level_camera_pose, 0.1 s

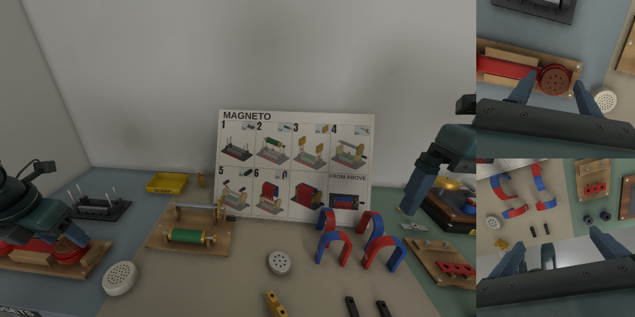R 314 201 211, 0 100 0, 99 0 -12, 110. L -360 346 273, 3 97 25, 99 0 -12, 64. Base. Camera 1232, 0 49 87, 100 0 0
R579550303500600500599500488110 L410587318503597525599500488064 B500500500

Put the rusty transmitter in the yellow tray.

L410587318503597525599500488024
